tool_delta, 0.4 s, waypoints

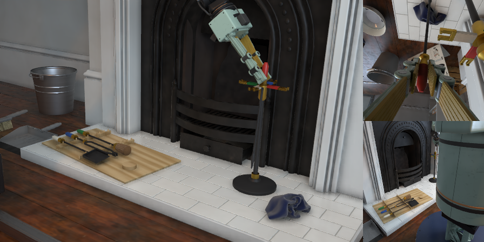R 276 283 1443, 52 76 -39, 60 0 80, 20. Base. Camera 794, 1 30 95, 100 -3 0

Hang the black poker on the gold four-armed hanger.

R455558537498497500491 B500500500
